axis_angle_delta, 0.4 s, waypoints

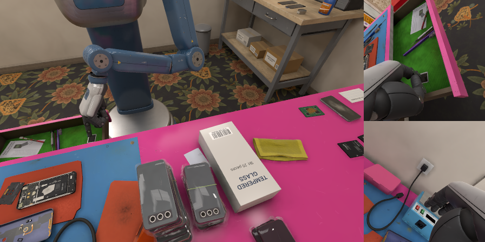R 747 -275 1023, 10 0 -100, 100 1 10, 136, tips 21 -16 175, 30 148 177, 6 149 178, -18 150 173, -40 147 146. L 424 -83 743, 7 32 -95, -38 89 27, 0, tips 40 -118 123, 32 -169 167, 9 -62 105, -14 -57 94, -30 -54 86. Camera 1014 84 1327, -64 17 -75, 27 96 -1

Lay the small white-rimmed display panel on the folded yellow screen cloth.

right position: 0.0 0.0 0.0; thumb: 0.0 0.0 0.0
left position: 0.0 0.0 -2.1; gripper: 0.0; thumb: 0.0 0.0 0.0; index: 0.0 -0.1 -0.1; middle: 0.0 0.0 0.0; ring: 0.0 0.0 0.0; little: 0.1 0.0 0.0
